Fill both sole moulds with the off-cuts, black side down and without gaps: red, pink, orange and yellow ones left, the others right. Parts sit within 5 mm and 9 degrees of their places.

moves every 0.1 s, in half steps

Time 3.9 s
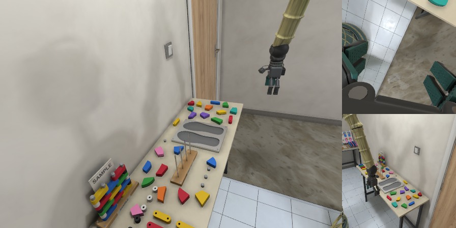C532 R634623482499600500533500594112e640454436

R499498498
B504500500
B513500500
B526500500
B539500500
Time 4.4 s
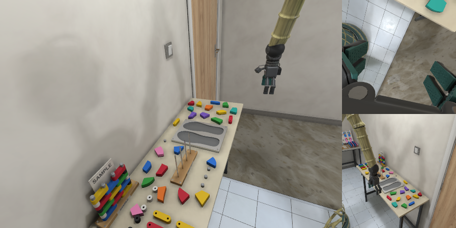C532 R627623484499600500533500594112e634454438

B549500499
B556500499
R500500500 B561500500
B562500500
B560500500
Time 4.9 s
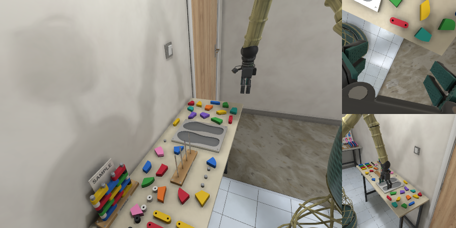C532 R598623495499600500533500594112e606454448

B555500500
B547500500
B537500500
B524500500
B511500500
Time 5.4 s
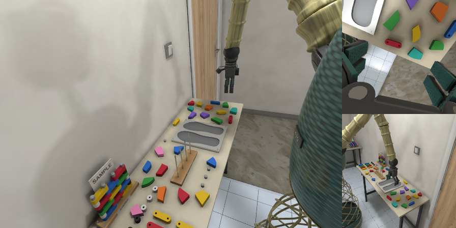C532 R579623501500600500533500594112e585455455

hold
hold
hold
hold
hold
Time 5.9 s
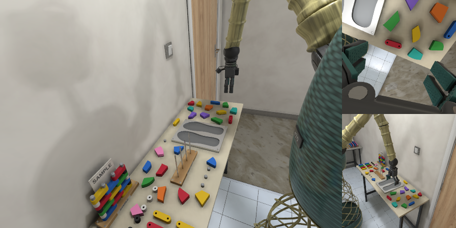C532 R579623501499600500533500594112e584454456

hold
hold
hold
hold
R484500474500502500497
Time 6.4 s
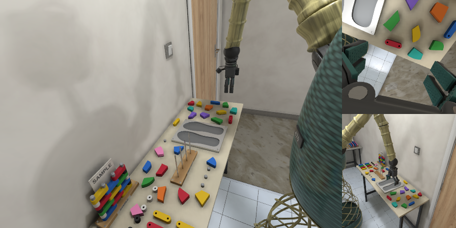C532 R579623501499600500533500594112e585454455

R468500447499504498493
R448498418501508497500
R432498396502508499496
R428496385500508500500
R430498387500510500496
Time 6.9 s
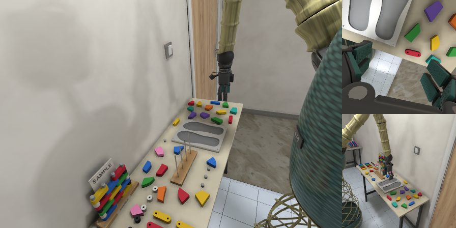C532 R564623476501600501540499592100e572451444

R432500390498510501500
R430502391498510501496
R427500390499510503500
R428498385499508503496
R430498387498508501500
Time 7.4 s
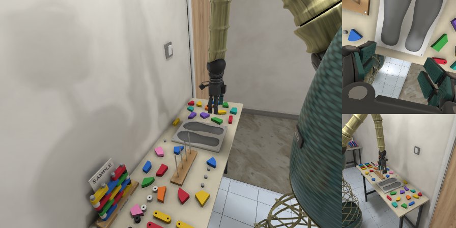C532 R545623446501600501548499588091e555448427

R429500389498510501496
R427500390499510503500e446498417
R427500390499510503496e448500412
R428502387496508502500e453504409
R428506387496508502496
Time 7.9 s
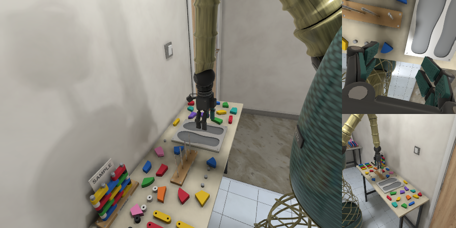C532 R527624417501600501556499583082e539448401

R427510390498510501500
R427512390499510503496
R427518388497508503500
R434522396496508502500
R459516437e480516454
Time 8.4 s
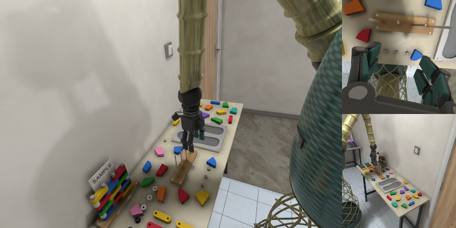C532 R510629389501600501562499578076e527454371

R483506477e498502514
Re507494545
Re508494542
R499498503e506496534
Re503496527
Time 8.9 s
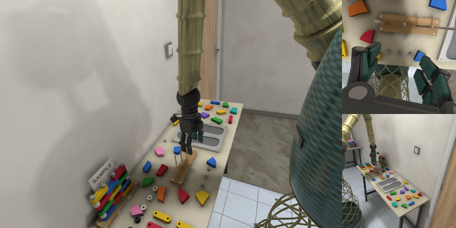C532 R509629388500600500562500578076e528454376

Re503498521
Re502500519
Re504500518
R500500500502500499500e504500518
R498502496502502499497e500502515
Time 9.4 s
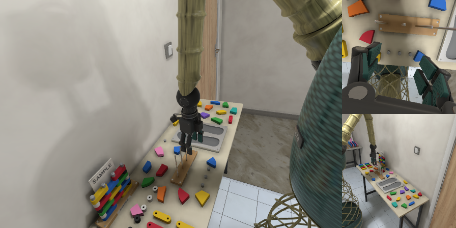C532 R508629388500600500562500578076e528453381

R478514464500504500500e481516482
R453534424500506500494e460534439
R442554403500508500500
R443562405500508500500
R463546440
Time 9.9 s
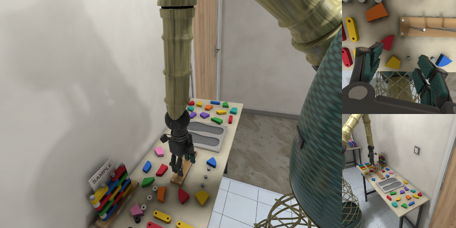C532 R496641368501600500567499574070e518464367

R487518480e486518493
Re497500519
Re501498522
R500500500e500500520
Re501500517
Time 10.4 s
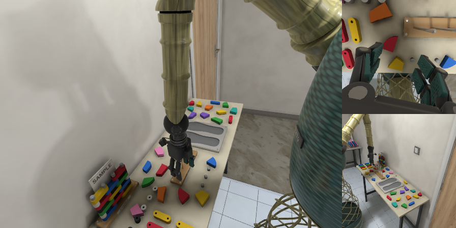C532 R496642368500600500567500574070e516466368

Re500500515
Re500500515
Re500500515
R500500500502500499500e500500515
Re498500516
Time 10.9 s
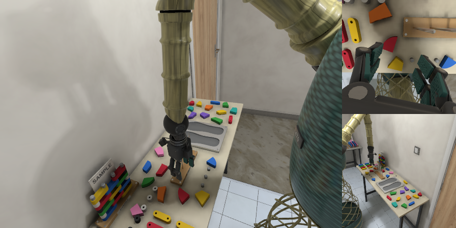C532 R496641368501600500567500574070e516466372

Re498500516
Re501502517
Re502502519
R500500500e501502522
Re499502522
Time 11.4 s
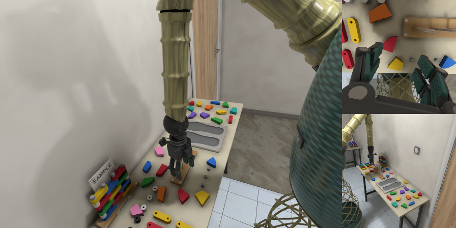C532 R496641368501600500567500574070e516466377

R501500502e500502524
Re500502529
Re500504535
Re501506537
Re502508543
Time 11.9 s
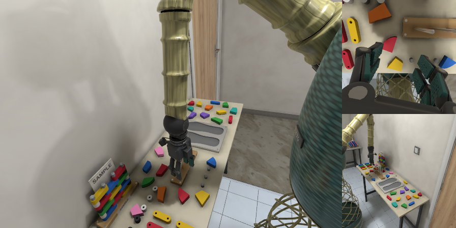C532 R496641368501600500567500574070e516467385

R500500500e503508551
Re503514562
R498506496501502502496e498522560
R486534478e473540508
R474566461500504500495
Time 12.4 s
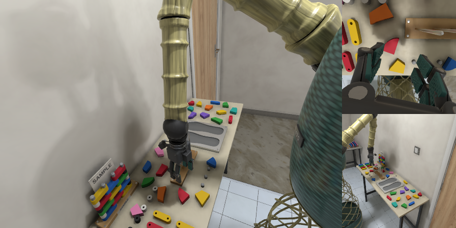C532 R494646365500600500568500573064e514473397

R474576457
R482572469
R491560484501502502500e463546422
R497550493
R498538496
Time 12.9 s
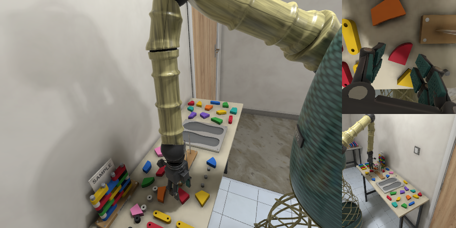C532 R491662359501600500570499572062e503487379

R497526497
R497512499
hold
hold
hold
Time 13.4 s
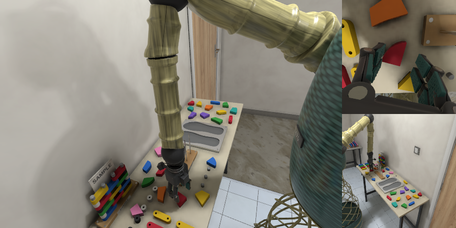C532 R490666359500600500570500572062e501490373

hold
hold
R491504491500496500496
R482510479498492501500
R480514478500492500500
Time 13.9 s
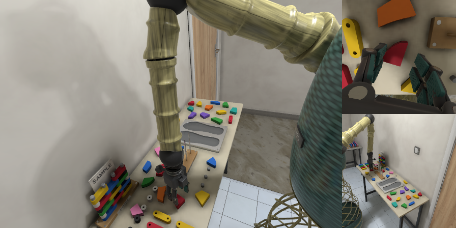C532 R488667356500600500567500574058e500492375

R484516483500494500500e491522510
R493518490e492520508
R498518496e493518503
R500516500e493516505
R500514500e494516507
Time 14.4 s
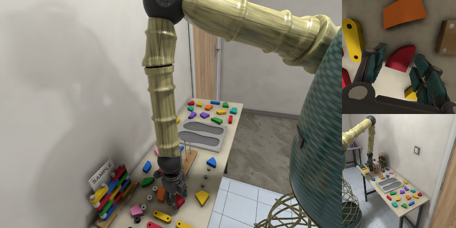C532 R486672355500600500565500576058e498497378

R500512500e494514511
R500510500500500500479e496512515
Re498508510
hold
hold
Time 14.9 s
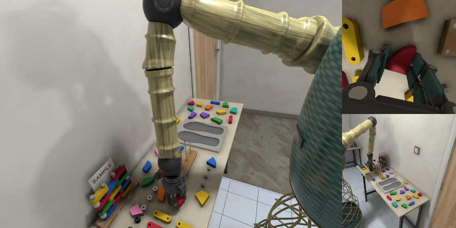C532 R486674355500600500565500576043e497500381

R500494500
R500472500e511478519
R506450504e520458531
R534446522e526450539
R565460539500498500500e526458543
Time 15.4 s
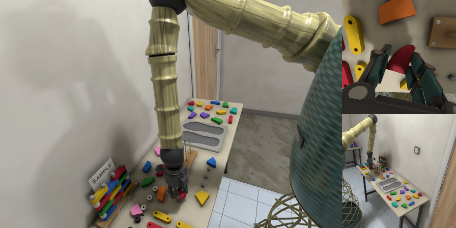C532 R491664358500600500565500576040e501492386

R583476555e524474564
R592486560e527496606
R601490569e534512642
R606494578e544520653
R608494586e555520649
